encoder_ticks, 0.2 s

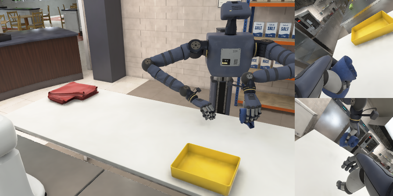R joints 40 73 -82 128 -18 -13 76, 410 -146 57, 31 35 -88, 59 65 47, 38, tips 15 20 124, 21 73 126, 4 73 125, -13 74 122, -28 76 109. L joints 84 24 -98 108 38 -81 93, 550 30 126, 10 1 -99, -99 -3 -10, 15, tips 15 -28 124, 21 -58 126, 4 -57 125, -13 -52 122, -28 -54 109. Torso joints 692. Base. Camera 1762 -345 783, -91 -12 -41, -11 99 -4
2509,2874,1110,3499,1844,1903,2912,38,15,20,124,21,73,126,4,73,125,-13,74,122,-28,76,109,3006,2325,929,3275,2483,1122,3107,15,15,-28,124,21,-58,126,4,-57,125,-13,-52,122,-28,-54,109,692,0,0,2048

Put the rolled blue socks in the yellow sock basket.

2509,2874,1110,3499,1845,1903,2912,38,15,21,125,21,73,126,4,74,125,-13,74,122,-28,76,109,3006,2325,929,3274,2484,1122,3107,12,15,-29,124,21,-56,126,4,-56,125,-13,-52,121,-28,-54,109,692,1,0,2047
